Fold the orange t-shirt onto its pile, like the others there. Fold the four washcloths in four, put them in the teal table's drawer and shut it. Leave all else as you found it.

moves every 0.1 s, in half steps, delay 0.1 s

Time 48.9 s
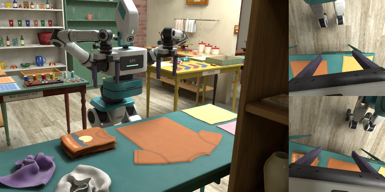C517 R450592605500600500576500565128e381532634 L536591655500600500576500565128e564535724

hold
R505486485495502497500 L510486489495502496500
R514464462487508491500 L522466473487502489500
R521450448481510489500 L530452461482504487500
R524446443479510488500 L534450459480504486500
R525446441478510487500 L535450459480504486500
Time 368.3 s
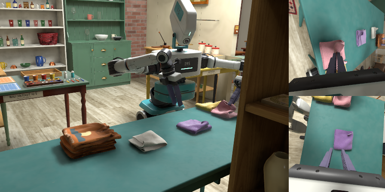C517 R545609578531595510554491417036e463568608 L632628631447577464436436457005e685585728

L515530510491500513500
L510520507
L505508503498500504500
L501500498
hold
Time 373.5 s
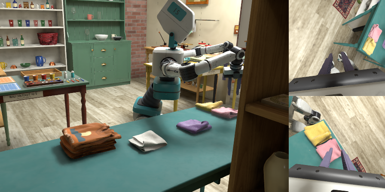C517 R637609635511595530599491490036e558568589 L653613750487590458474456414036e617573829

B486499583
B487499582
B487499581
B487499578
B487499575
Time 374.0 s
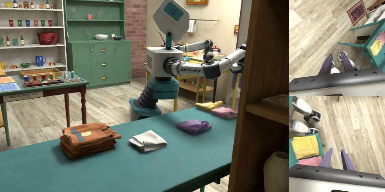C517 R652609671501595532597491521036e592568603 L632613785501590456502456410036e573573849

B488499572
B489499569
B489499565
B490500560
R499498497 L501500498 B491500555
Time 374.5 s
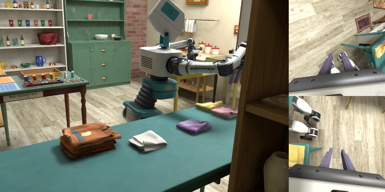C517 R656609704493595531588491546036e616568623 L607613808512590458525456414036e532573855

R501500498 B492500550
B492499545
B493499539
B495500533
R501500498 B496500527
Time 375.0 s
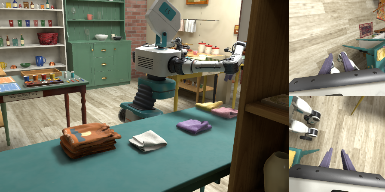C517 R653609725488595530579491560036e629568640 L587613819519590461540456419036e504573852

B497500521
L501498498500502500500 B497500515
R501500498 L503500499 B498500509
L503500499 B498500503
B494500500
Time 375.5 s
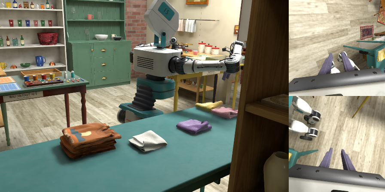C517 R652609732486595529575491565036e633568647 L580613823521590462544456422036e494573850

B486500499
B477500500
B468500500
B460500499
B453500499
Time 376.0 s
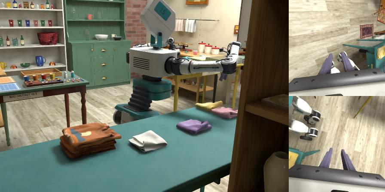C517 R643609724486595529576491565036e626568640 L572613815521590462544456422036e487573844

B447500499
B442500500
B438500500
B434500499
B431500499
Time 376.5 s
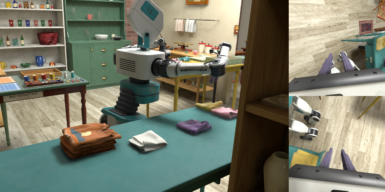C517 R620609703486595529576491565036e604568621 L549613794521590462544456421036e465573824

B430500499
B430500499
B431500499
B433500499
B436501499
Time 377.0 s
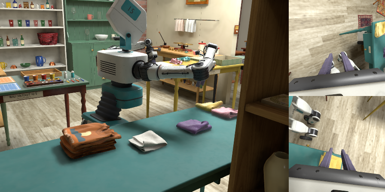C517 R592609678486595529576491564036e575568595 L521613769521590462543456421036e437573799

B439501499
B444500499
B450499500
B457500500
B464500499
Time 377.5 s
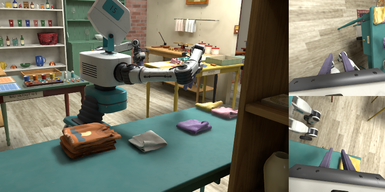C517 R568609657486595529576491564036e550568574 L498613748521590462543456421036e413573778

B472500499
B480500500
B489500500
B496500498
B498500489
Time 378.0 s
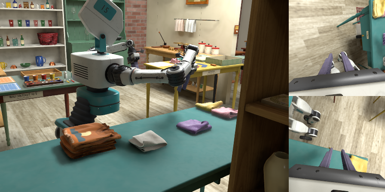C517 R559609649487595529576491564036e539568564 L489613741521590462543456421036e403573769

B496500476
R499500497 B492500461
R499500497500502500500 B489501449
R499500497 L501500498 B487501439
L501500498 B486501432
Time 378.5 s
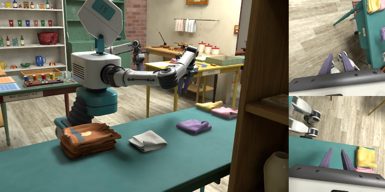C517 R557609629490595531584491553036e528568550 L499613729515590459532456416036e415573769

R499500497 B485501428
B485501428
B486501430
B487501436
B489500444
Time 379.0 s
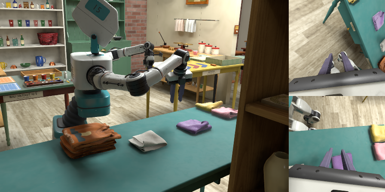C517 R543609589499595532595491528036e494568521 L514613701504590456509456410036e443573762

B491500455
R502500501 B494500467
B497500482
R501500503 L501500503
R503500504 L500500504
